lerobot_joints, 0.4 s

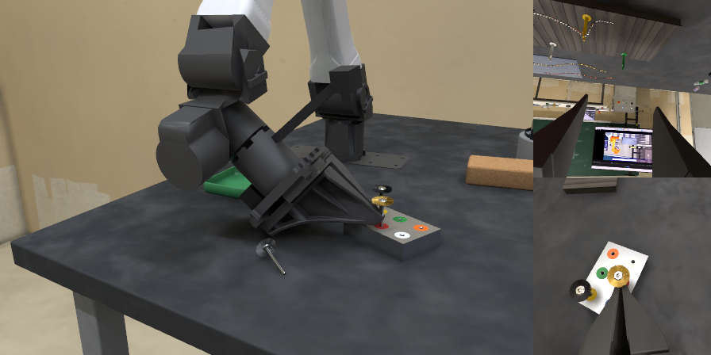R joints -5 23 120 47 43 74, 347 -170 33, -7 74 -67, 99 10 1, 2. L joints 2 -46 144 34 91 -7, 294 302 120, 75 0 -66, 9 99 10, 75. Camera 847 -34 249, -84 -43 -32, -45 89 -3
{"right_j1.pos": -4.8, "right_j2.pos": 22.8, "right_j3.pos": 120.5, "right_j4.pos": 47.5, "right_j5.pos": 43.0, "right_j6.pos": 74.4, "right_grip.pos": 2, "left_j1.pos": 1.5, "left_j2.pos": -46.4, "left_j3.pos": 143.9, "left_j4.pos": 33.9, "left_j5.pos": 90.9, "left_j6.pos": -6.8, "left_grip.pos": 100}

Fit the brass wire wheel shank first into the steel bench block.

{"right_j1.pos": -4.8, "right_j2.pos": 22.8, "right_j3.pos": 120.5, "right_j4.pos": 47.4, "right_j5.pos": 42.9, "right_j6.pos": 74.4, "right_grip.pos": 40, "left_j1.pos": 1.5, "left_j2.pos": -46.4, "left_j3.pos": 143.9, "left_j4.pos": 33.9, "left_j5.pos": 90.9, "left_j6.pos": -6.8, "left_grip.pos": 100}
